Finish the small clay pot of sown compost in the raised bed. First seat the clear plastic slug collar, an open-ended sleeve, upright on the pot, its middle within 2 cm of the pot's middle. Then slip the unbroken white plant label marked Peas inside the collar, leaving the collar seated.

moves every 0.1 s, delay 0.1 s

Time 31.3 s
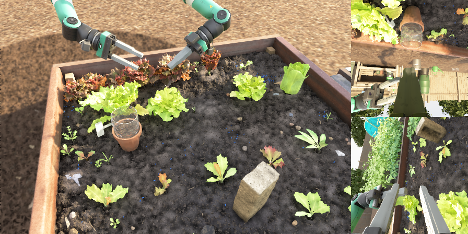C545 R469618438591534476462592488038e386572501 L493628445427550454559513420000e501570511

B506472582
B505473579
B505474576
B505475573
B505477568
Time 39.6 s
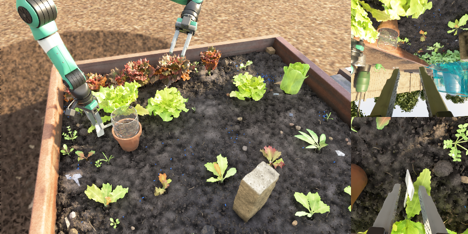C545 R417695433512599503414509551033e396574438 L499628466470550419595513472036e465570524

hold
R500500500500500500497
hold
R499500500500500500497
hold
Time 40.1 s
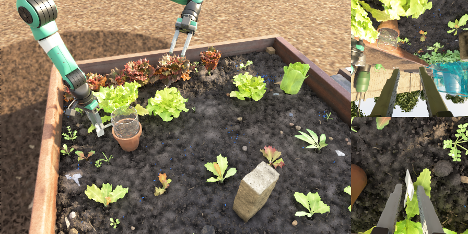C545 R417695433512599503414508551027e396574438 L499628466470550419595513472036e465570524

R500500500500500500497
hold
R500500500500500500497
hold
R500500500500500500497
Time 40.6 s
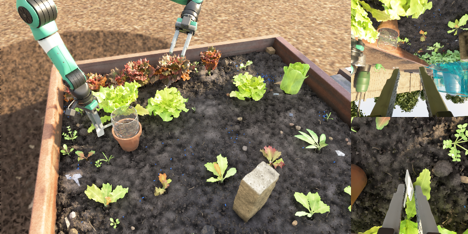C545 R417695433512599503414508551018e396574438 L499628466470550419595513472036e465570524

hold
R500500500500500500497
hold
R500500500500500500497
hold
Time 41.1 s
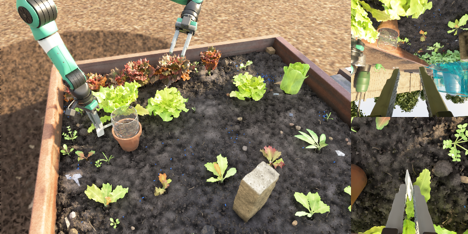C545 R417695433512599503414508551012e396574438 L499628466470550419595513472036e465570524

R500500500500500500497
hold
R498500501500500500497
hold
hold
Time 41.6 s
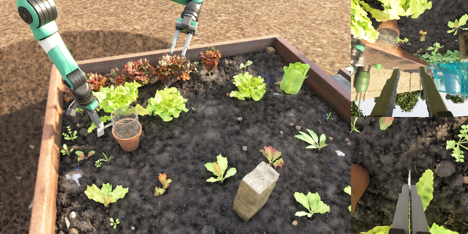C545 R418694433513599503414510551001e396574438 L500628466470550419595513472036e465570524

hold
hold
hold
R497499501
R496496499501500501500
R496488494
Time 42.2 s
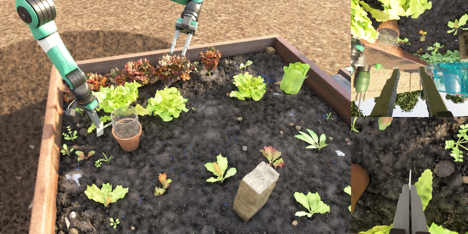C545 R417694433513599503414510551001e395574439 L499628466470550419595513472036e465570524

R496480488500500500500
R494473483499500501500
R492468481498500501500
R491466481496497502500
R492464481495493503500
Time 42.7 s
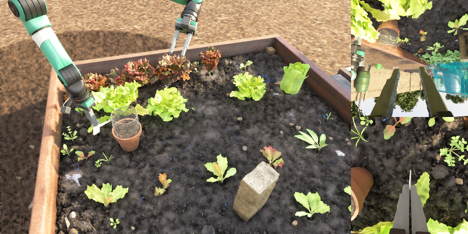C545 R415687429512599503414509551001e385573447 L499628466470550419595513472036e465570524

R494464482491485503500
R496463482488477504500
R499463482485470503500
R503463482483465503500
R507463481482463503500
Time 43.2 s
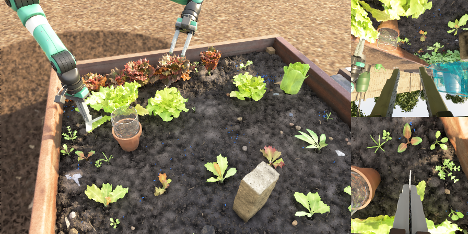C545 R413673422508599493405510531001e376569457 L499628466470550419595513472036e465570524

R511463481480463503500
R516463481480463502500
R520462482479463500500
R526462483479463499500
R531463486479463498500
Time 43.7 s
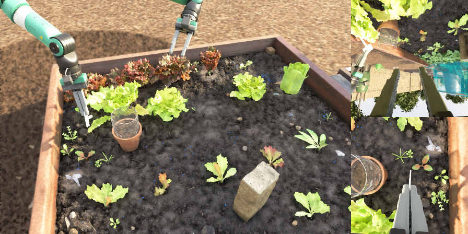C545 R417659415513596473402507480001e364566454 L499628466470550419595513472036e465570524

R535464490479464497500
R539465494480464497500
R540467499480464496500
R541469504480464496500
R541473511480463495500
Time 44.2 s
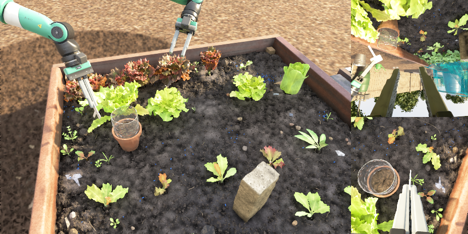C545 R430645411532585459423498436001e357563443 L499628466470550419595513472036e465570524

R541476516481463495500
R538482522482464496500
R533488524483466497500
R525495523486472498500
R517500518490479499500
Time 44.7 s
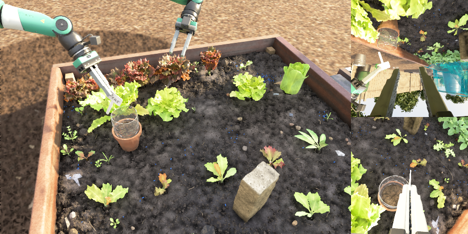C545 R444636415555573459458483411001e357563430 L499628466470550419595513472036e465570524

R509501512
R504501506497494500500
hold
R500501501500499500500
hold
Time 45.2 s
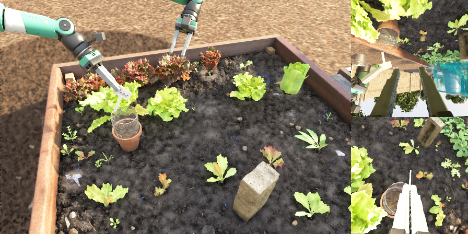C545 R449636421564568465479472406001e359564426 L499628466470550419595513472036e465570524

hold
hold
R500505500
R500511500
R500522500
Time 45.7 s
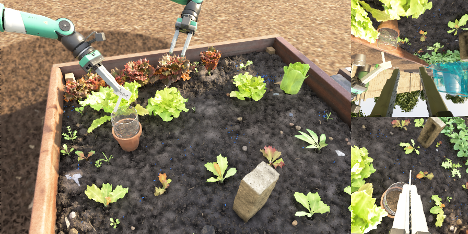C545 R449636421564568466479472406001e359564427 L499628466470550419595513472036e465570524

R501531500
R501539500
R500543500
R499541501500500501500
R499537501
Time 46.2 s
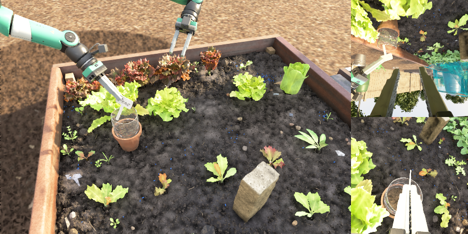C545 R450646421564568465479472406001e365567429 L499628466470550419595513472036e465570524

R499529501
R499522501
R499515500
R500510500
R500506500
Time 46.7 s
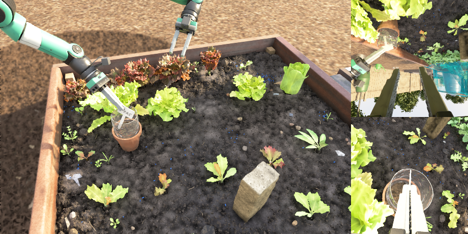C545 R449659421564569465479472406001e372570431 L499628466470550419595513472036e465570524

hold
hold
hold
hold
R500500500500500500517
hold
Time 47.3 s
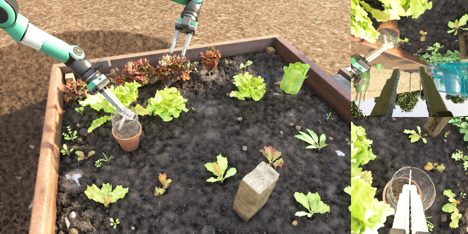C545 R449660421564569465479472406001e373570431 L499628466470550419595513472036e465570524

hold
hold
R499498500
R498494501500501500500
R496488502499502500500
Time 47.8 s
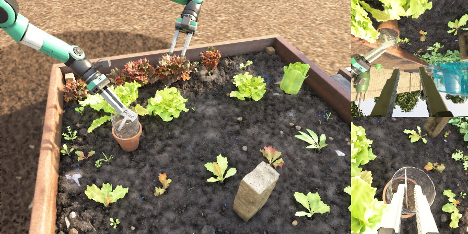C545 R449660421564569465479472406018e373570431 L499628466470550419595513472036e465570524

R492480503499503501500
R488472504502505504500
R483464505506507507500
R481456508512507509500
R481449511517506509500
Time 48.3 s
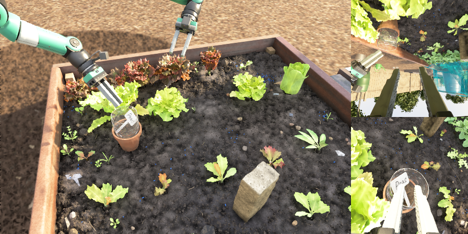C545 R446652422560571463475473407018e369568424 L499628466470550419595513472036e465570524

R485448512518504507500
R490453511516502503500
R495466508
R499480505506500499500
hold
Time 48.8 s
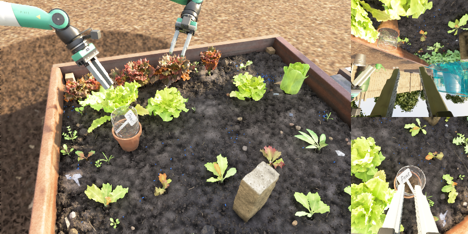C545 R440635427552582476472490405018e354561429 L499628466470550419595513472036e465570524

hold
hold
hold
hold
hold
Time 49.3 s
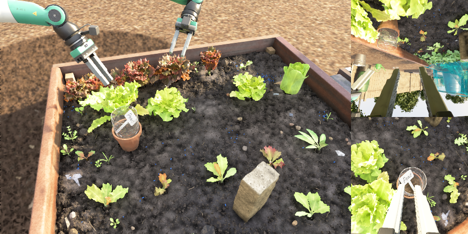C545 R440632427552582478472492404018e352560430 L499628466470550419595513472036e465570524

hold
hold
hold
hold
hold
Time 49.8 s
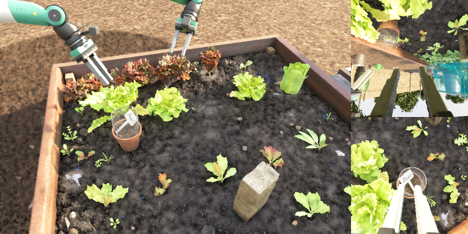C545 R440632427552582478472492404018e352560430 L499628466470550419595513472036e465570524

hold
hold
hold
hold
hold
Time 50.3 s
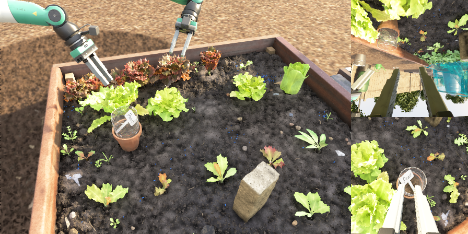C545 R440632427552582478472492404018e352560430 L499628466470550419595513472036e465570524

done
